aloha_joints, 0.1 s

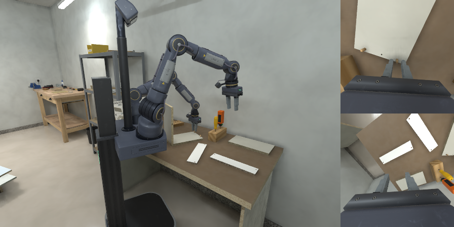R joints -30 26 -50 87 0 62 -16, 503 -326 357, 13 -4 -99, 1 100 -4, 45. L joints -3 67 -3 75 -27 41 35, 566 149 47, 0 0 -100, -20 98 0, 22. Torso joints 583. Base. Camera -224 -1035 597, 41 87 -27, 90 -43 -1
[-0.060, 1.169, -0.051, 1.313, -0.469, 0.723, 0.608, 0.20, -0.522, 0.452, -0.869, 1.510, 0.003, 1.090, -0.273, 0.41, 0.583, 0.000, 0.000, 0.000]

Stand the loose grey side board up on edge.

[-0.074, 1.087, -0.032, 1.342, -0.465, 0.783, 0.607, 0.20, -0.522, 0.452, -0.869, 1.512, 0.003, 1.088, -0.273, 0.41, 0.583, 0.000, 0.000, 0.000]
